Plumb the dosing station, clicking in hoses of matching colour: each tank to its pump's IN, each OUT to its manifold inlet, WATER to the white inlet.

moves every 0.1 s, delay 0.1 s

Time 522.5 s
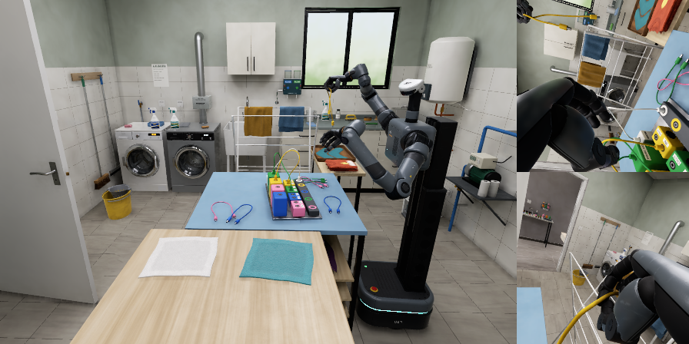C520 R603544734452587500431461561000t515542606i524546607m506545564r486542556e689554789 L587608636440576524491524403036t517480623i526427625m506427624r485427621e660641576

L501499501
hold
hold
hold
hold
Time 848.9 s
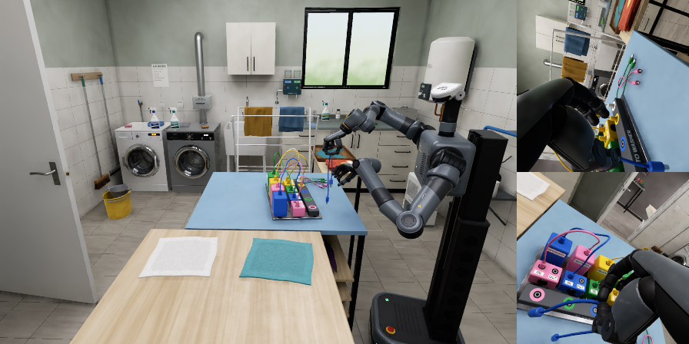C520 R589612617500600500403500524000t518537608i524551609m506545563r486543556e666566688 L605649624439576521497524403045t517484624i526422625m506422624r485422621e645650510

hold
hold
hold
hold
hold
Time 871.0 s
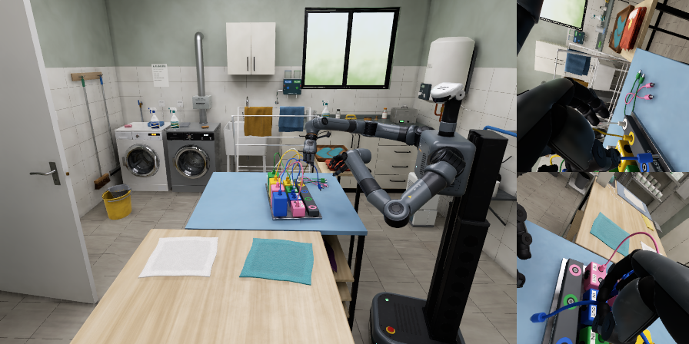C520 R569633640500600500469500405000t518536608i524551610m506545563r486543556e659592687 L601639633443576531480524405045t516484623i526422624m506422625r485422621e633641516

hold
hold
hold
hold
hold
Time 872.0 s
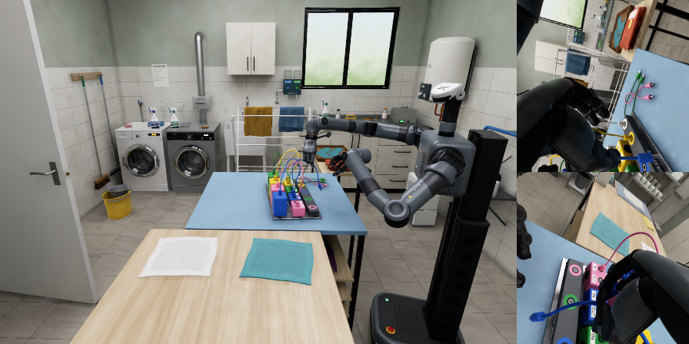C520 R569633640500600500469500405000t518536608i524551610m506545563r486543556e659592687 L601639633443576531480524405045t516484623i526422624m506422625r485422621e633641516

hold
hold
L490512503499500496500
L480524507498500492500
L476528508498500491500
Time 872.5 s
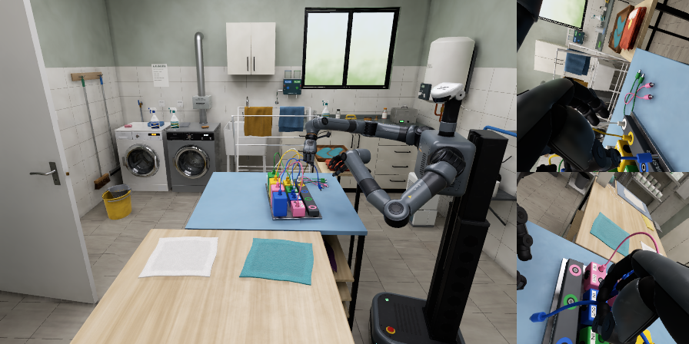C520 R569633640500600500469500405000t518536608i524551610m506545563r486543556e659592687 L599641634445578531480524405045t516484623i526422624m506422625r485422621e633641516

L476527508498500491500
L477525507499500493500
L479521506499500495500t500497500i500502500m500503500r500503500
L480516504t501496500m500501500
L481512502t501489499i500505500m500503499r500506500
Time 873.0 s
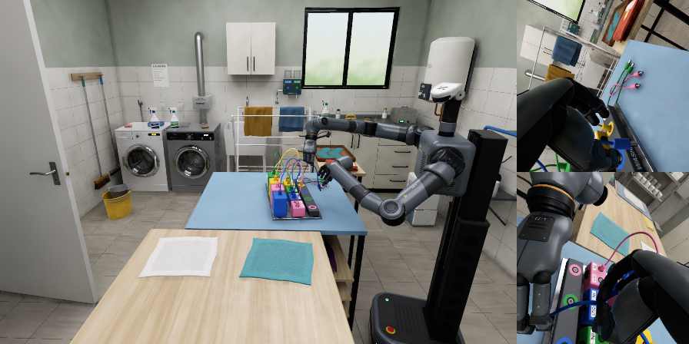C520 R569633640500600500469500405000t518536608i524551610m506545563r486543556e659592687 L587656638457586528484523404044t517483623i526423624m506423625r485423621e632643523

L485508501500499500500t500496500m500505500
L489504501t500497500i500504500r500505500
Lt500499501i500504500m500504500
L499499500t500496500m500501500
L500499500t501486497i499508499m500503499
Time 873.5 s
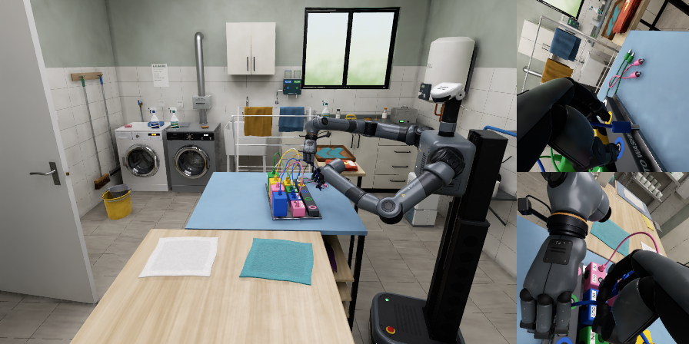C520 R569633640500600500469500405000t518536608i524551610m506545563r486543556e659592687 L580660638458586528484523404031t517476623i526429624m506429625r485430621e631643526

Lt500498500i500501500m500501500
Lt500492498i500505499m500504499
Lt499507502i500497501m500500501
hold
hold
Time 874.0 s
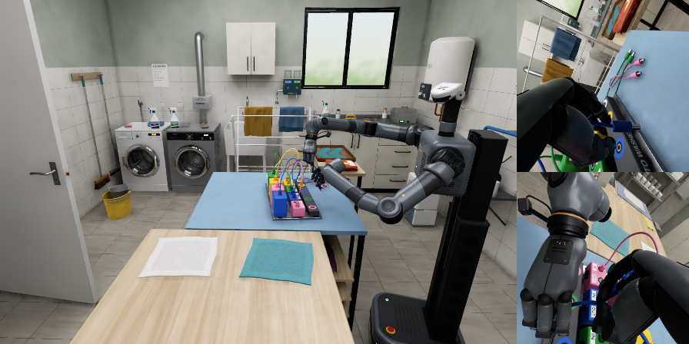C520 R569633640500600500469500405000t518536608i524551610m506545563r486543556e659592687 L580660638458586528484523404019t517468622i525434624m506432624r485430621e631643526

Lt500502500i500501500m500501500r500501500
L502499500i500501500
L504499501t500496500i500504500m500504500r500503500
L503499500t500495500i499506500m500506500r500505500
Lm500506500r500506500
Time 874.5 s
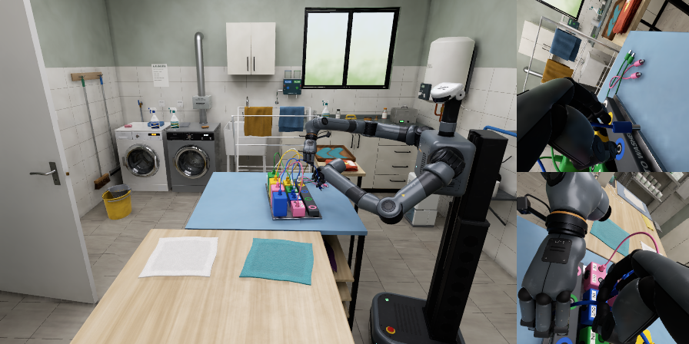C520 R569633640500600500469500405000t518536608i524551610m506545563r486543556e659592687 L581659639458586528484523404024t517474624i525433625m506432625r486432621e631643526

Lt500495500i499506500m500506500r500506500
Lt500496500i499506500m500506500r501506500
Lt500496500i499506500m500506500r501506500
Lt500496500i499507500m500506500r501506500
Lt500495500i499507500m500506500r501506500
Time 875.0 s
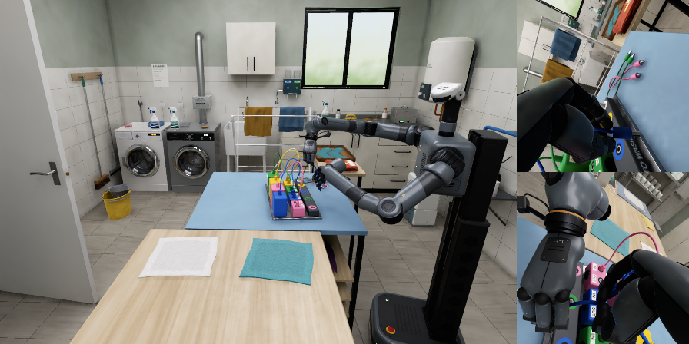C520 R569633640500600500469500405000t518536608i524551610m506545563r486543556e659592687 L581659638458586528484523404008t517466624i524442625m506442625r486441621e631643526

Lt500495500i499507499m500506499r501506500
Lt500495500i499507498m500506499r501506500
Lt500493499m500505499r501506499
Lm500501499
Lt502485495i499511496m500504498
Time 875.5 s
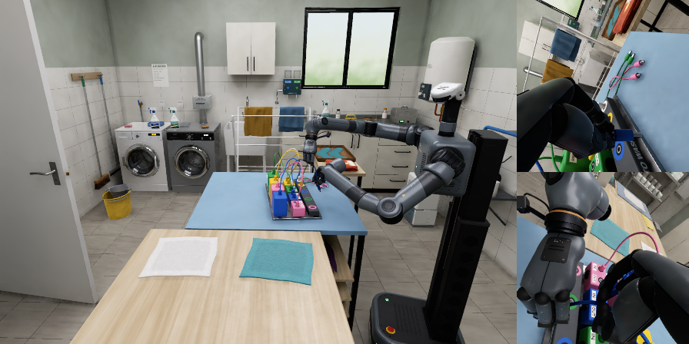C520 R569633640500600500469500405000t518536608i524551610m506545563r486543556e659592687 L581659639458586528484523404000t516464625i524447626m506449625r487449622e631643526

Lt501490497i499509497m500503499r500501500
Lt501490497m500503499
hold
Lt501489497
Lt501487496
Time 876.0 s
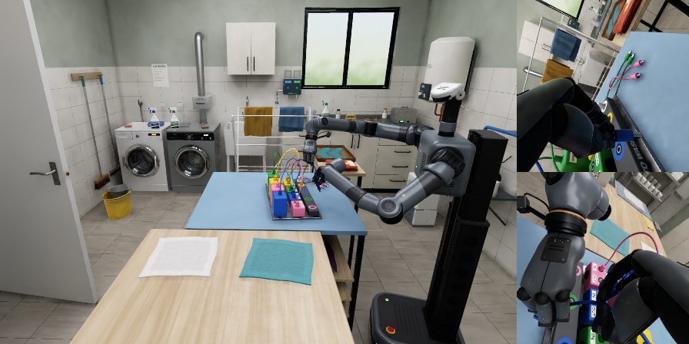C520 R569633640500600500469500405000t518536608i524551610m506545563r486543556e659592687 L581659639458586528484523404000t516464625i524448625m506450625r487453621e631643526

Lt502486496i499509497m500503499
hold
Rt500507496i499494495m500499502r500499502
Rt500497499i501507498m500498507r500499505
Rt499490500i501515499m500500508r500498509 Lt501488496i499508497
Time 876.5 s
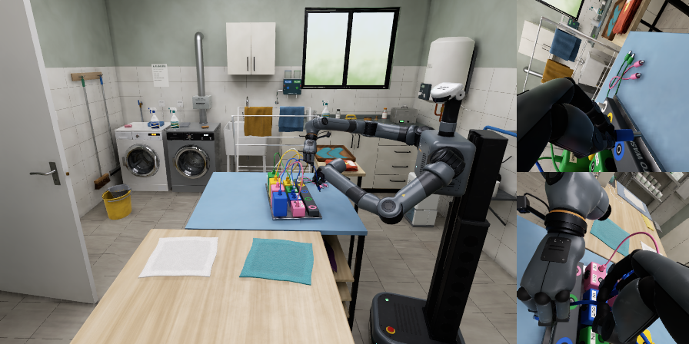C520 R569633640500600500469500405000t518536608i524552610m506544565r487542557e659592687 L581659639458586528484523404000t516464625i524448625m506451625r487453621e631643526

Rt499487502i502516500m500501507r500499508
Rt499491501i501511501m500500506
Ri500504501 Lt502486496i499508497
Rr500500501 Lt502484496i499508497
R500500499499500500500t500497499i500502500 Lt502484495i499509497m500503498
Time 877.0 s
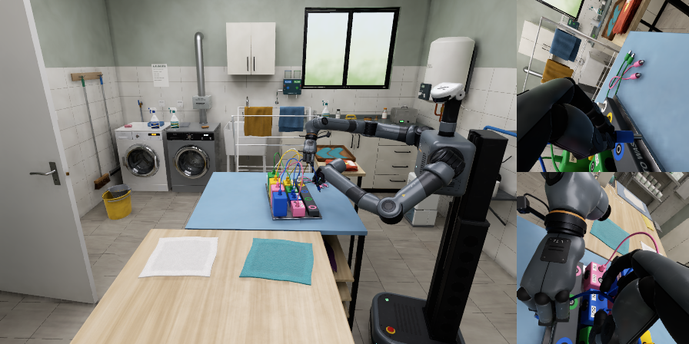C520 R569633640500600500469500405014t517525608i526568609m506544575r487541566e659592687 L581659639458586528484523404000t516465625i524449625m506452625r487453621e631643526

R500500496493500501500t500491501i501508500 Lt502483495
R500500494487500501500t500489502i501511501 L500499501
R500499493483500501500t500491501 L499497503501500502500
R500497492482500501500t500496500 L498495505501500506500t502486496i499509497m500502499
R500493492482500501500 L494492509502500511500
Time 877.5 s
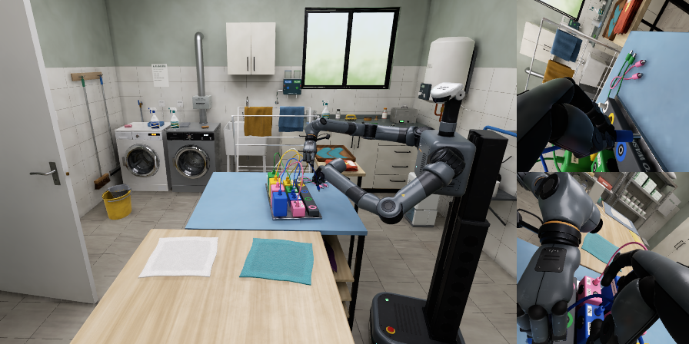C520 R569633636499598479469480407030t517514609i527578610m506543575r487541567e660596689 L581659639456585529484524404000t516464625i524449625m506452624r487453621e631643526

R500488492483500501500 L490490514502500515500
R502485496490500500500 L483493516502500515500
R504483502e503494504 L477498516502500511500
R507476506e506487508 L477505512501500506500
R509471507500502500500e508487510 L480510507t502483495i499510497m500503499
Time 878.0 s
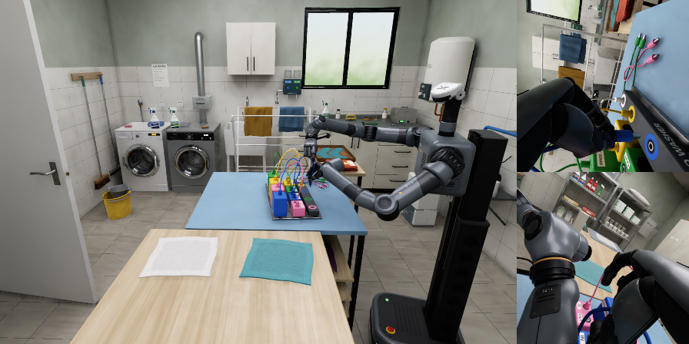C520 R570625634499592461469463412031t517514609i527579610m506543575r487541567e661600690 L571655647438572531478523405000t516464625i524449625m506452624r487453621e629642531

R512472509500505499500e513488516 L487511504t502481494i499511496m500503498
R515477511501508497500 L493508502t502486496i499509497m500502499
R518482515502513496500 Lt502489497i499508497
R521486518502518495500 L500502500t502488496
R526488521502523493500 Lt502486496i499508497
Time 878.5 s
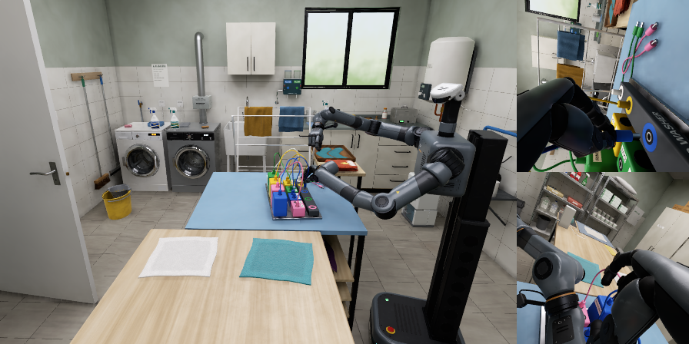C520 R577612640496593464453467418031t517514609i527579610m506543575r487541567e670593700 L566660649438572532478522405000t516464625i524449625m506452625r487453621e629642535

R529490523503527492500 Li499509497m500502499
R530493523503528491500e550474521
R529494521503528491500e546473514
R526495520503526492500e542478509
R524496519503525493500 L500500499
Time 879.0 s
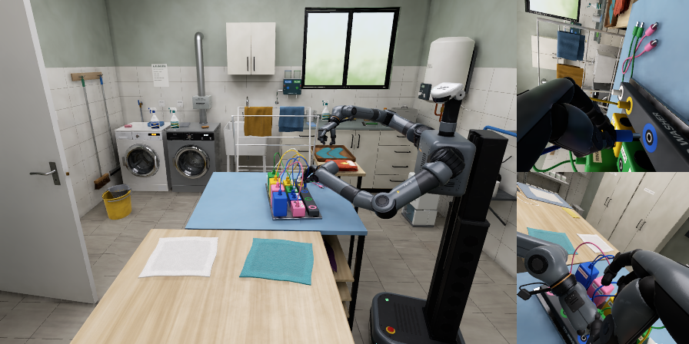C520 R592608654494596472415481451031t517514609i527579610m506543575r487541567e695581713 L566660649438572532478522405000t516463625i524449625m506452625r487453621e629642535

R522497519502524492500
R523496519502524492500
R523496520503525492500
R524496520503525493500
R523497519503524493500
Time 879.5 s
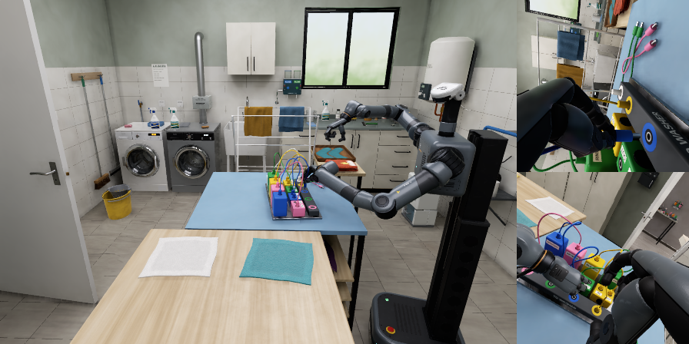C520 R604606665496598480400495495031t517514609i527579610m506543575r487541567e712574714 L566660649438572531478522405000t516463625i524449625m506452625r487453621e629642535

R521497518503522493500
R516497515502517494500
R511498510501512496500
R505500504501506498500
R501500501
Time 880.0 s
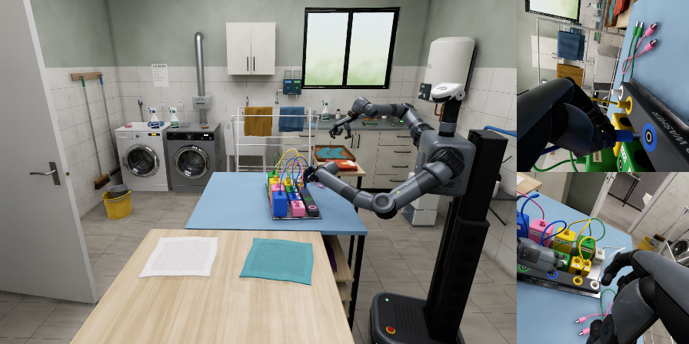C520 R613605673499599484404504527031t517514609i527579610m506543575r487541567e720572714 L566660649438572531478522405000t516463625i524449625m506452625r487453621e629642535

R500500500
R500500500500500499500
hold
hold
L500503500
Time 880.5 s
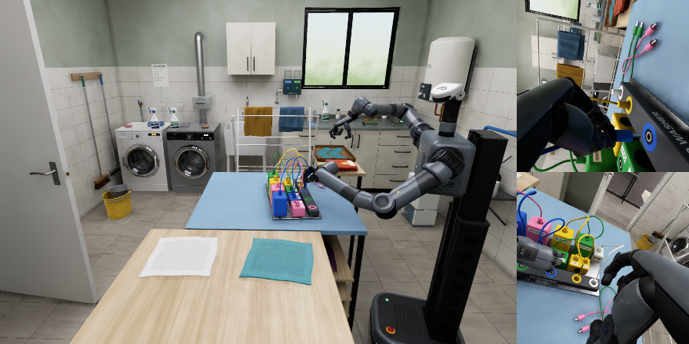C520 R613605674500599485404505528031t517514609i527579610m506543575r487541567e719572714 L566660649438572531478522405000t516463625i524449625m506452625r487453621e629642535

L499506499
L499507499
L499506499
L500505499
L500505500
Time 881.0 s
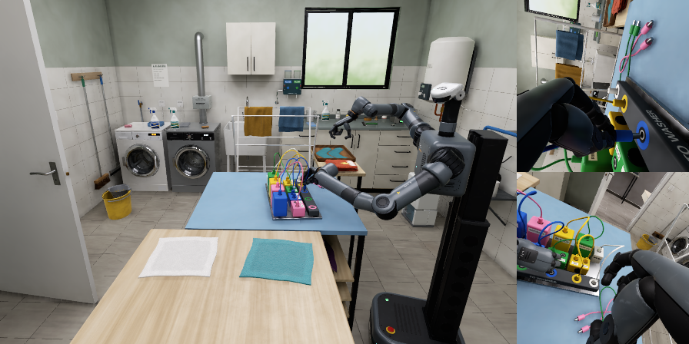C520 R613605673500599485404504527031t517514609i527579610m506543575r487541567e719572714 L566663648438572532478522405000t516463625i524449625m506452625r487453621e629643535

L501506501
L501506501
L501504500
Lt502488496i499508497
hold
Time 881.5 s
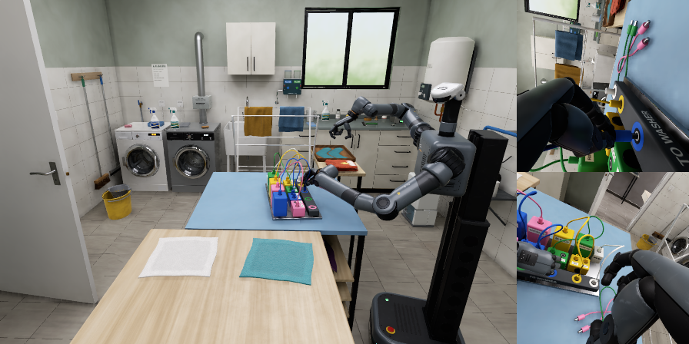C520 R614604673500599485404504527031t517514609i527579610m506543575r487541567e719572714 L566664649437571532478523405000t516463625i524449625m506452625r487453621e630644535

hold
L498508500
L498513499499500500500
L498517499498500499500t502488497
L497520499
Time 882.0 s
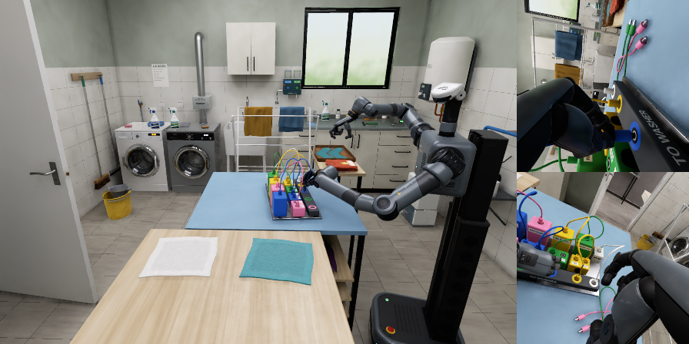C520 R614604673500599485404504527031t517514609i527579610m506543575r487541567e719572714 L566665649437571532477523405000t516463624i524448625m506452624r487453621e630644535

L497522499497500498500
L497525498
L496526498
L494525497497499498500
R495502501
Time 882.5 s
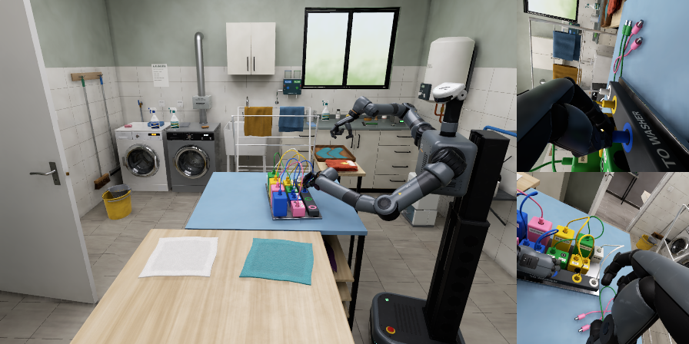C520 R615604673500599485404504527031t517514609i527579610m506543575r487541567e719572714 L567668649438571532477523405000t513461624i524448626m506452624r487453621e631645536

hold
L493525497
L493525497496500498500
hold
L493524497t504491497i499509497m500502499
L495518497498500499500t504497499i500502499m500495500r499493501
L496511497500500500500t504509500i501489501m500487501r499487501
L497504498t503517500i501485499m500481501r498478500
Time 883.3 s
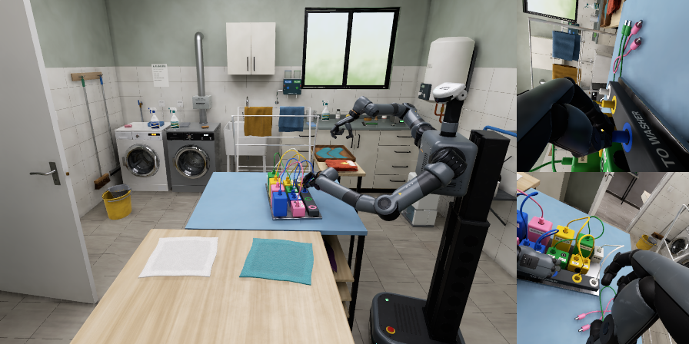C520 R615604673500599485404504527031t517514609i527579610m506543575r487541567e719572714 L567668649437571532477522405000t513461624i524447626m506451624r487451621e631645536

L499498499t502519500i502479499m500478501r499483500
L500495502i502482496m500481499r499489499
Lt500505500i501489498m500492500r499494500
L503497500i500498500m500499500
L505498499i500502501
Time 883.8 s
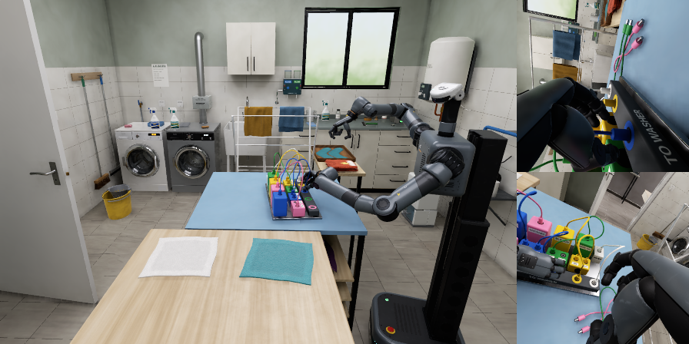C520 R613605673500599485404505527031t517514609i527579610m506543575r487541567e719572714 L566667649438571532477522405038t517480624i526425624m506425624r485429621e631645535

L510499497
L515499496e503502489
L515497497i500501500e502501490
L514494497e502501492
L519488496e503501491
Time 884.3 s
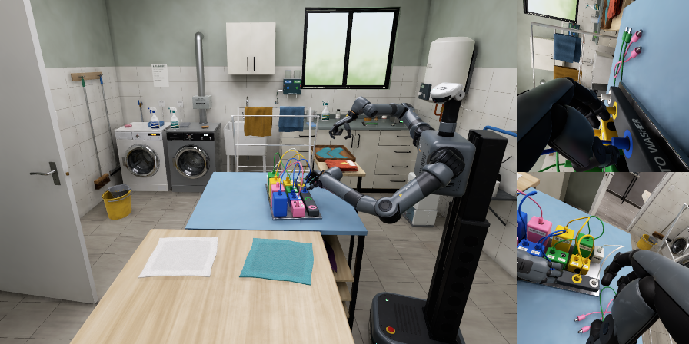C520 R613605673500599485404505527031t517514609i527579610m506543575r487541567e719572714 L572666647437571532478522405037t517480624i526427625m506427625r485427621e632645532

L525481495e503501488
L530475493
L532471491
L529470489500501499500
L523470484
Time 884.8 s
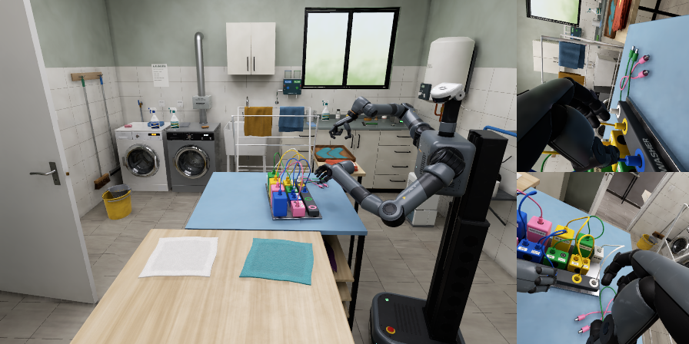C520 R613605673500599485404505527031t517514609i527579610m506543575r487541567e719572714 L586655644437571531478522405036t517480624i526427625m506427625r485427621e634646526

L514469476500501499500
L506469467500502499500e499487474
L498469458500502498500e501484467
L493469452
L490471451500502498500
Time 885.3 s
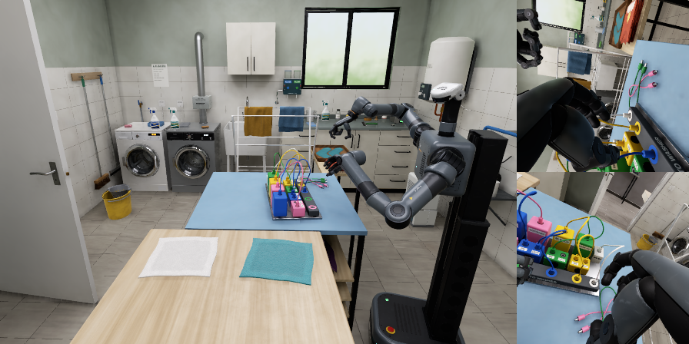C520 R613605673500599485404505527031t517514609i527579610m506543575r487541567e719572714 L593640632439572533476523406036t517480624i526427625m506427625r485427621e634641513

L488472453
L487473453499502498500
L487473453
L487473453500502499500
L487473452500502498500
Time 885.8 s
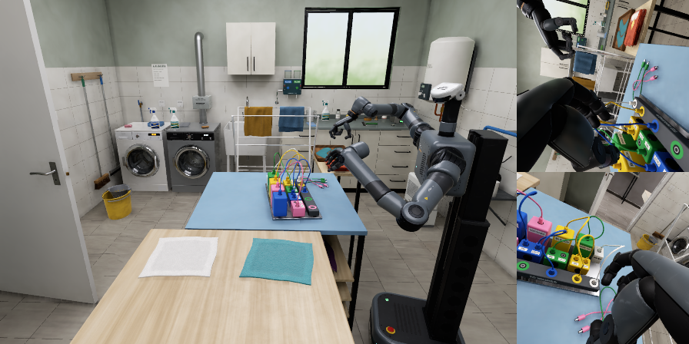C520 R613605673500599485404505527031t517514609i527579610m506543575r487541567e719572714 L587623603443574534474523406036t517480624i526427625m506427625r485427621e640634498

L487473453
L487474456500501499500
L490480465500501499500
L493486476500501499500
L496493488
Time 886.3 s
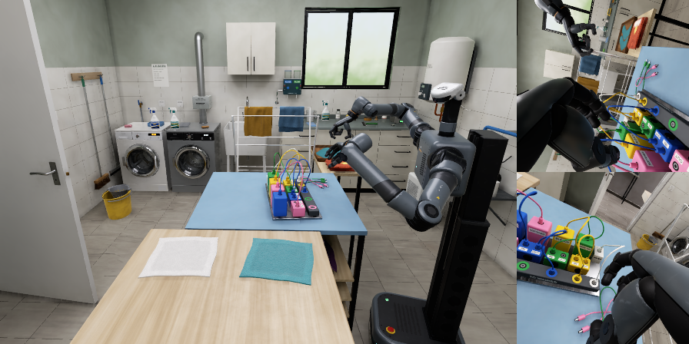C520 R613605673500599485404504527031t517514609i527579610m506543575r487541567e719572714 L582610580446576536471524407036t517480624i526427625m506427625r485427621e644629490

L498497496
hold
hold
hold
B500500497
B501500492
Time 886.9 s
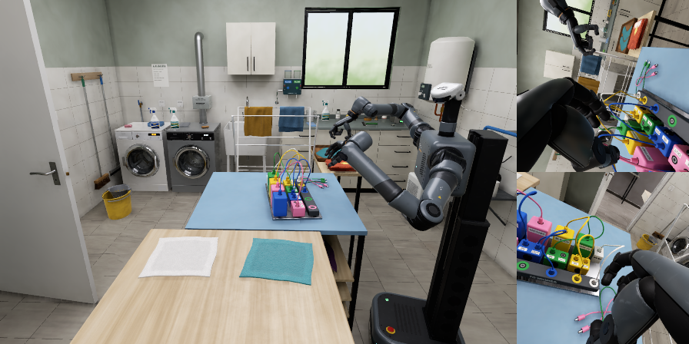C520 R613605673500599485404504527031t517514609i527579610m506543575r487541567e719572714 L581608577446576537471524407036t517480624i526427625m506427625r485427621e644628489

B502500485
B503500478
R500500502 L500500502 B504500472
B505500466
R501500501 L500500501 B506500461
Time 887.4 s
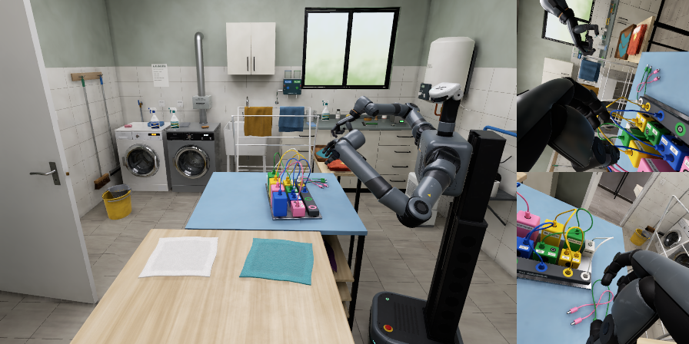C520 R619604682499599485406504534031t517514609i527579610m506543575r487541567e726572714 L579608588449576540464524410036t517480624i526427625m506427625r485427621e637628494

B507500456
L500500501 B507500452
B507500447
R501500501 B508500442
B509499437
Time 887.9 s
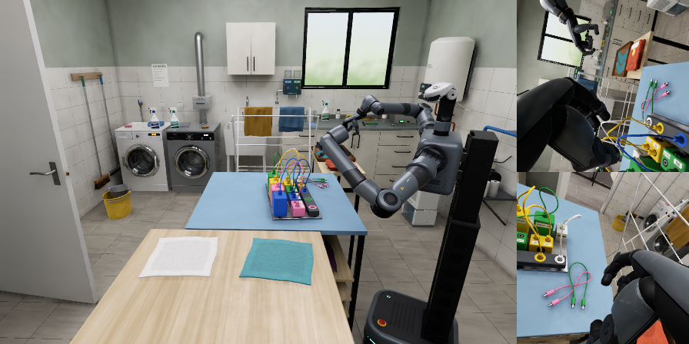C520 R634605700497599485414505551031t517514609i527579610m506543575r487541567e744572713 L578608616457576549449524418036t517480624i526427625m506427625r485427621e619628512

B510499433
B510499429
B511499426
B511499423
B512499421
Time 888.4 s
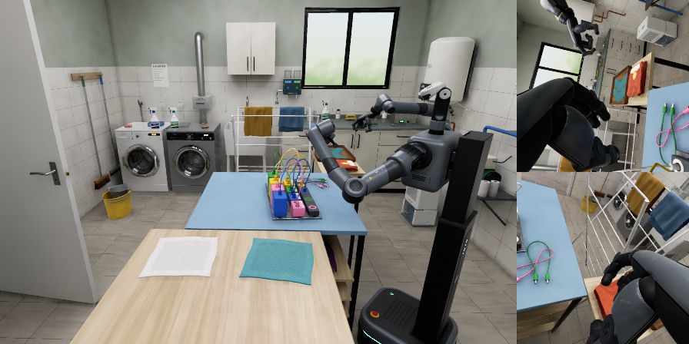C520 R662605722493599487430505572031t517514609i527579610m506543575r487541567e771572706 L586608655472576558429524434036t517480624i526427625m506427625r485427621e599628543

R501500500 L501500501 B512499419
B512499417
R501500500 B512499415
L501499499 B512499414
B512499414
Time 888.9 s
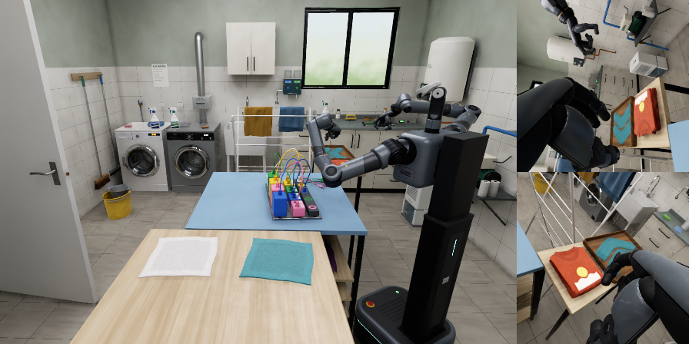C520 R701605737489599490456505590031t517514609i527579610m506543575r487541567e800572688 L608608697491576564412524459036t517480624i526427625m506427625r485427621e585628586

B512499415
B512499416
B512499416
B512499417
B512499419
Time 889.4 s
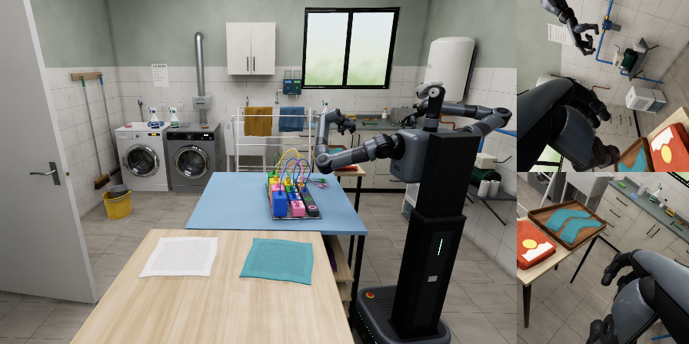C520 R744605739486599494486505599031t517514609i527579610m506543575r487541567e822572661 L643608731512576564404524489036t517480624i526427625m506427625r485427621e586628633

B512499422
B511499425
B510499428
B510499431
B509499435
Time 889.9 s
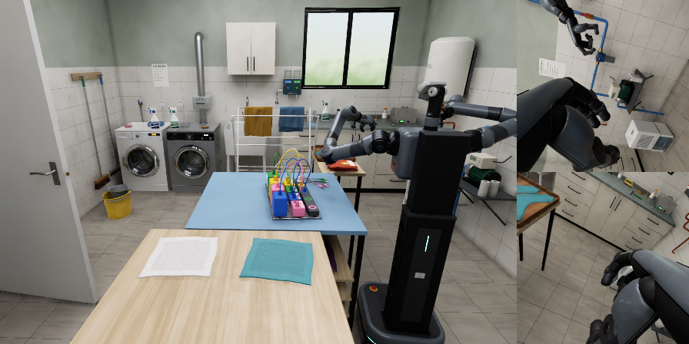C520 R782605729485599498515505599031t517514609i527579610m506543575r487541567e834572632 L682608750530576558404524517036t517480624i526427625m506427625r485427621e600628673

B509499439
B508499444
R499500500 L499500500 B508499449
B507499454
B506499459
